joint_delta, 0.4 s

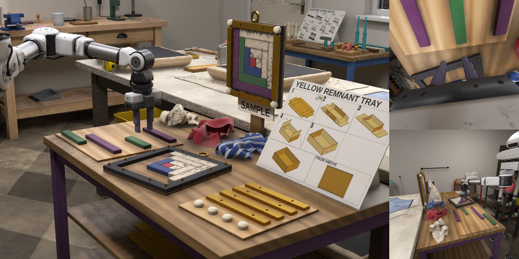R joints -48 97 95 110 85 83 23, 707 -59 93, 1 -1 -100, 100 8 1, 38. Torso joints 636. Base. Camera -234 -1726 642, 54 79 -28, 83 -57 0

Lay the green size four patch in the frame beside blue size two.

R429485519461512488630500 B500500500
